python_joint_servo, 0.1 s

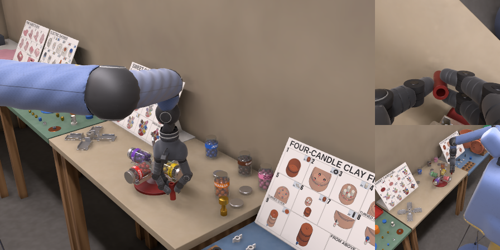R joints 94 61 -111 108 -74 -3 7, 680 -438 79, 0 0 -100, -63 77 0, 7, tips 0 -16 176, 15 13 178, -15 15 178. Torso joints 750. Base. Camera -6 -1582 899, 50 76 -41, 82 -57 -5
arm.servo_j([1.648, 1.059, -1.932, 1.880, -1.283, -0.058, 0.122])
arm.gripper.move(0.007)
arm.move_thumb(0.000, -0.016, 0.176)
arm.move_index(0.015, 0.013, 0.178)
arm.move_middle(-0.015, 0.015, 0.178)
torso.move(0.750)
base.move(0.000, 0.000, 0.000)

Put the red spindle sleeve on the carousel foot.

arm.servo_j([1.701, 1.024, -1.918, 1.907, -1.330, -0.018, 0.119])
arm.gripper.move(0.000)
arm.move_thumb(0.000, -0.010, 0.174)
arm.move_index(0.015, 0.008, 0.177)
arm.move_middle(-0.015, 0.010, 0.177)
torso.move(0.755)
